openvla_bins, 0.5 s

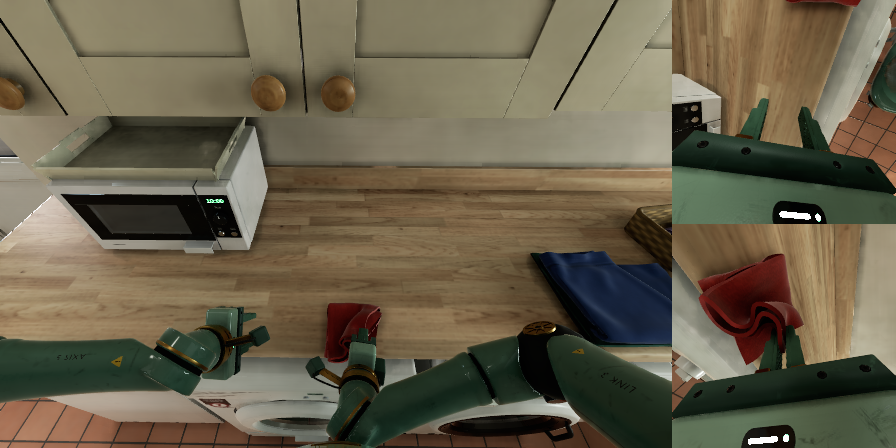R 60 250 619, 14 -24 96, 8 -97 -25, 7. L -181 220 580, 15 17 97, 0 99 -17, 43. Base. Head 0 46. Camera 1583, 0 -70 -72

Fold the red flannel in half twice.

139 146 137 150 129 124 10 128 128 128 128 128 128 100 128 128 128 128 128
